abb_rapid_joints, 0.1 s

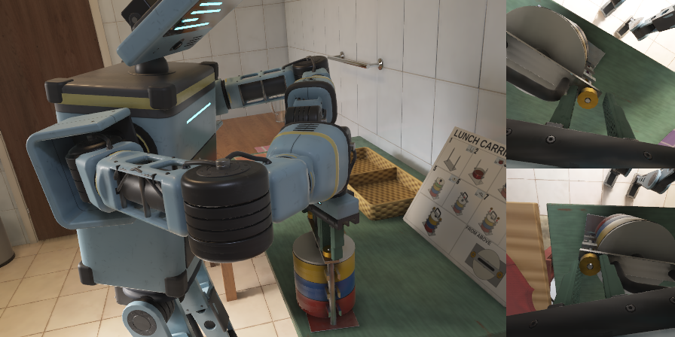R joints 103 41 -98 117 92 -85 40, 376 -159 1043, -1 -1 -100, -59 81 0, 26. L joints 105 12 -98 110 94 -82 -48, 331 -8 1047, 2 1 -100, -58 81 0, 37. Torso joints 518. Base. Camera 397 -837 1482, -21 91 -36, 98 18 -11
T_ROB_R: MoveAbsJ [102.5,40.7,-97.9,116.8,92.3,-84.9,39.5], vmax, fine, tool0;
T_ROB_R: g_MoveTo 26.0;
T_ROB_L: MoveAbsJ [104.7,12.3,-98.2,109.7,94.0,-82.2,-48.0], vmax, fine, tool0;
T_ROB_L: g_MoveTo 36.6;
Set_torso [518.3];
Set_base [0.0,0.0,0.0];

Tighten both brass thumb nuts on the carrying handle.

T_ROB_R: MoveAbsJ [102.5,40.7,-97.8,116.8,92.3,-84.8,39.5], vmax, fine, tool0;
T_ROB_R: g_MoveTo 38.0;
T_ROB_L: MoveAbsJ [104.6,12.1,-98.1,109.4,93.9,-82.0,-48.5], vmax, fine, tool0;
T_ROB_L: g_MoveTo 40.5;
Set_base [0.0,-0.1,0.0];
